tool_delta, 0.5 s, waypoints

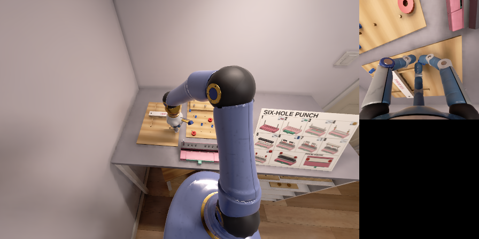R -19 651 455, 7 99 12, -82 12 -56, 9, tips 0 -16 144, 10 3 145, -10 4 145. Base. Head 5 52. Camera 703, 0 78 62, 100 0 0

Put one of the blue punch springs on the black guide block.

R447505496553473469491t500500500i494499497m505499498 B500500500 E500499
